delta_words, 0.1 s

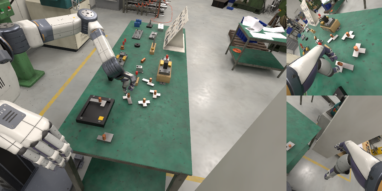R -196 362 198, 0 100 0, 99 0 -17, 96, tips 15 -12 123, 21 106 124, 4 106 125, -13 107 122, -28 104 102. L -29 611 698, -1 100 0, -55 -1 -83, 25, tips 15 -27 124, 23 -67 125, 7 -67 125, -10 -40 66, -21 -39 59. Camera 677, 6 68 73, 100 -9 0

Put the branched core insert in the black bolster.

R right 0 L right 2 down 6 tipaway 0 close 1t500500500i500500500m500500500r500500499l500499500
